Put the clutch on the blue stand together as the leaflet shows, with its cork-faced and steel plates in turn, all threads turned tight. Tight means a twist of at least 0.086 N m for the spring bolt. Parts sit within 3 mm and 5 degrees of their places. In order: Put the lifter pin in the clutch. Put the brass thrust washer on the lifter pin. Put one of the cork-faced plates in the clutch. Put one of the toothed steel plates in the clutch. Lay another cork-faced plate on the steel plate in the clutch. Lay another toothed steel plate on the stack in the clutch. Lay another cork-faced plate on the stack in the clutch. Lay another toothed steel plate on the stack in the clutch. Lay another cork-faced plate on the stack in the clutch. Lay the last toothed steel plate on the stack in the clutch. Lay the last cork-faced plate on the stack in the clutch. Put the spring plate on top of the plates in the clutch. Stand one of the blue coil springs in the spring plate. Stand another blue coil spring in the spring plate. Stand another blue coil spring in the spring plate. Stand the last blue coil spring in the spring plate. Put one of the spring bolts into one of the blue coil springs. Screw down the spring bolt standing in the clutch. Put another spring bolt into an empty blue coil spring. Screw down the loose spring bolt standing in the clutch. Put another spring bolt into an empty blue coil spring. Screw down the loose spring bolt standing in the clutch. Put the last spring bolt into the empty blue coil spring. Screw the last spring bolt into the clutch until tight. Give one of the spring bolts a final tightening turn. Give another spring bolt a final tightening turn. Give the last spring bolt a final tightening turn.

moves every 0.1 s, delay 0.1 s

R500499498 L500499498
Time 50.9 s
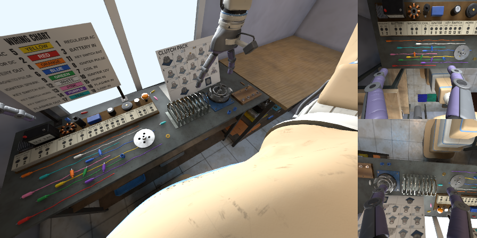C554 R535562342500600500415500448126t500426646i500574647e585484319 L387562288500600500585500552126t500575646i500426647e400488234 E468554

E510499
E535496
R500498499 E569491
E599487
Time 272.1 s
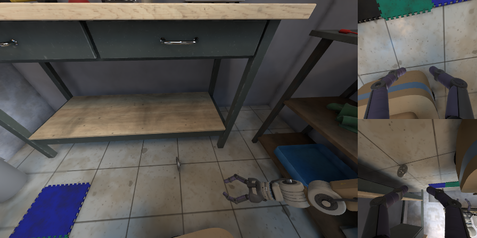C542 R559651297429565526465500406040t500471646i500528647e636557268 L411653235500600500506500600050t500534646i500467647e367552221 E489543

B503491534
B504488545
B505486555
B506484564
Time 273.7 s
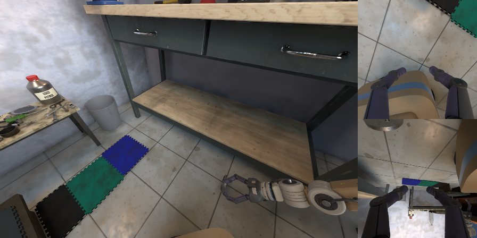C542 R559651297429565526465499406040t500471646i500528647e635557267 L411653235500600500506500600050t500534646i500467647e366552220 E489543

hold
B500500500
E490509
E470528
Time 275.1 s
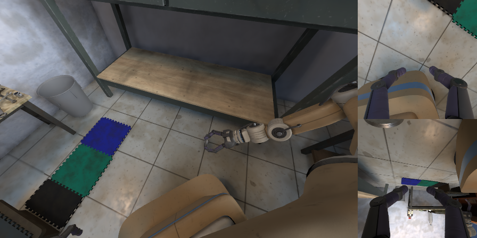C556 R540647312424565508490500401040t500471646i500528647e622552303 L412649215500600500481500598050t500534646i500467647e373547190 E474556

R502519498500496499500t500506499i500490498
R503526498500495499500t500502500i500498500
R504528498501495499500t500509498i500487497
R504529498501495499500t500499501i500503501
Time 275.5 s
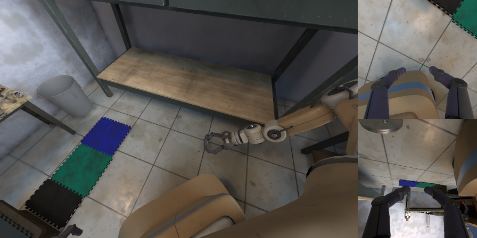C556 R541656312425566503495500400030t500475646i500522646e617559305 L412649215500600500481500598050t500534646i500467647e373547190 E474556

R504529498500495499500
R503530498500495499500
R503529498501496499500t500498500
R503525498501496499500
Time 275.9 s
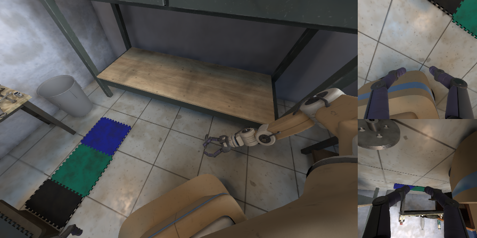C556 R543669311425566497503500400032t500475646i500524647e610569304 L412649215500600500481500598050t500534646i500467647e373547190 E474556

R503520498500497499500
R501511499500498499500
hold
hold
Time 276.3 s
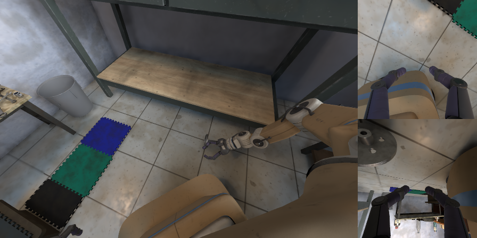C556 R544677310426567494507500400033t500474646i500525647e606574303 L412649215500600500481500598050t500534646i500467647e373547190 E474556

hold
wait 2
R501498501
hold
hold
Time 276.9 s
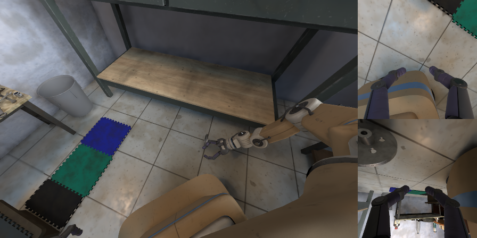C556 R544677310426567495507500400033t500474646i500525647e606574303 L412649215500600500481500598050t500534646i500467647e373547190 E474556

R500499500
hold
B501500499
B506497493
B516491481
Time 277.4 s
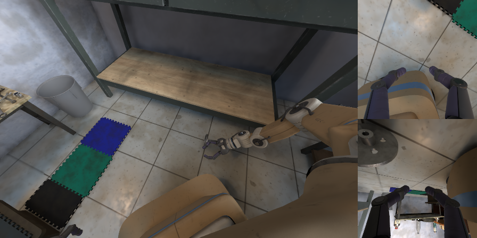C555 R544677310426567495507500400034t500474646i500525647e606574303 L412649215500600500481500598050t500534646i500467647e373548190 E474556

B528484468
B536480459
B539478455
B538478455
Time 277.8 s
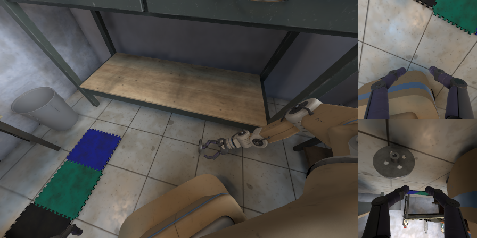C556 R544677310426567494507500400034t500474646i500525647e606574303 L412649215500600500481500598050t500534646i500467647e373547190 E474556

B535480459
B527485468
B517491481
hold
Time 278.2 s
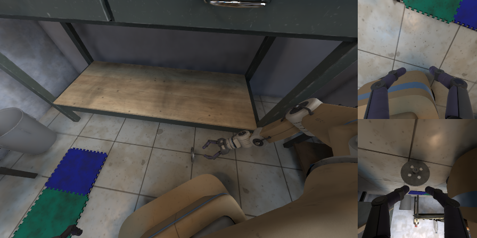C556 R544677310426567494507500400034t500474646i500525647e606573303 L412648215500600500481500598050t500534646i500467647e373547190 E474556

hold
hold
hold
R497507500497501500500
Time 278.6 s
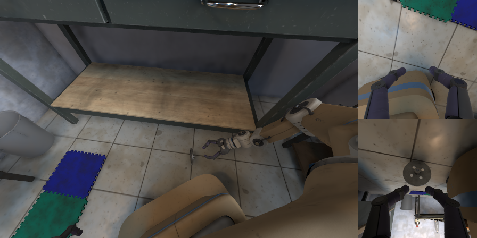C556 R544677310426567495507500400034t500474646i500525647e606574303 L412649215500600500481500598050t500534646i500467647e373547190 E474556

R493515500495501499500
R491520499494501499500
R491522499493501499500
R491522500493502498500
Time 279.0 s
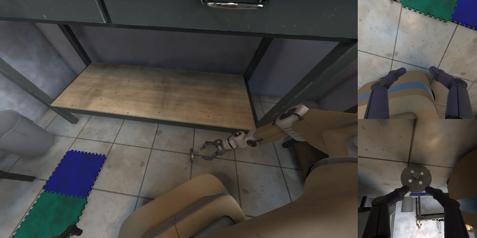C556 R541685310426567489506491401034t500474646i500525647e598582300 L412649215500600500481500598050t500534646i500467647e373547190 E474556

R491522500494502498500
R492521500494501499500
R493517500495501499500
R496509500497501498500
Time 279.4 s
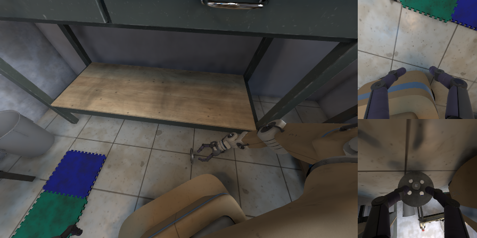C556 R537694310427566484504481402034t500474646i500525647e585593292 L412649215500600500481500598050t500534646i500467647e373547190 E474556

hold
hold
hold
R496501500
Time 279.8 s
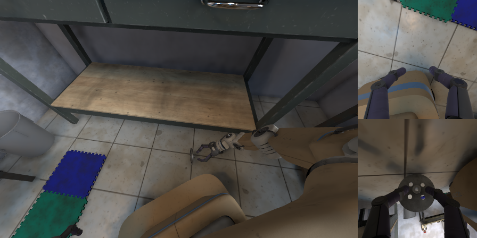C556 R537695310428567484503480402034t500474646i500525647e583594292 L412649215500600500481500598050t500534646i500467647e373547190 E474556

R492503500501501501500
R491502500
R491500499e485502499
R491499499e490499503
